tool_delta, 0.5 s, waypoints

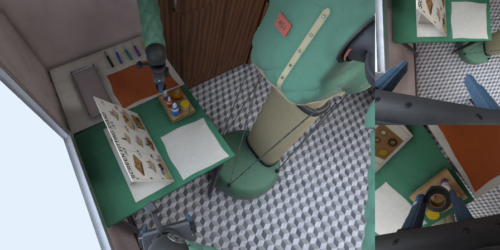R -130 910 720, 0 100 0, -9 0 100, 46. L -56 699 74, -10 92 39, 97 0 25, 110. Base. Camera 1880, 0 87 48, 100 0 0

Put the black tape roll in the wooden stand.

R425538550500500500490 L500500500500500500500 B500500500
